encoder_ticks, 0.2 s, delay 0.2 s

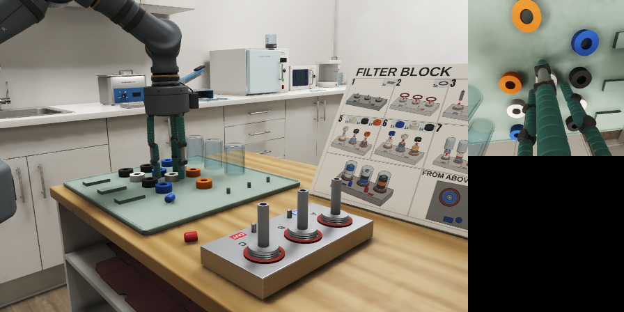R joints -80 89 42 83 -17 64 24, 514 88 31, 1 0 -100, -76 -64 0, 50. Torso joints 717. Base. Camera 40 -687 267, 64 74 -22, 75 -66 -2
1138,3058,2531,2990,1849,2773,2320,50,717,0,0,2048

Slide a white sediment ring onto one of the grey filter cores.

1135,3062,2540,2994,1854,2756,2325,50,717,0,0,2048
